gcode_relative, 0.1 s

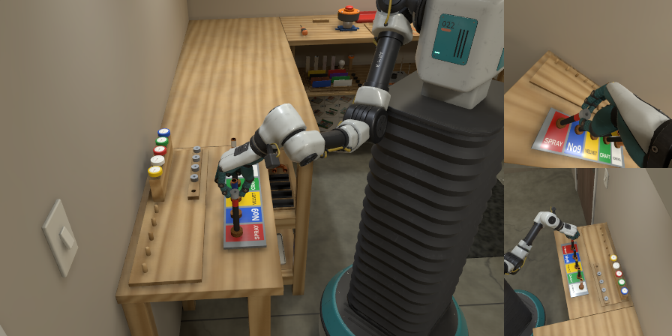R 575 -246 151, -1 -9 -100, 63 -77 6, 17, tips 15 31 124, 23 63 126, 6 63 126, -10 41 60, -21 40 54. Base. Camera 1108 364 784, -57 -59 -57, -70 71 -3

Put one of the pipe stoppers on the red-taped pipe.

G91 G1 X0.0 Y0.0 Z0.0 A0.0 B0.0 C0.0 S2.3
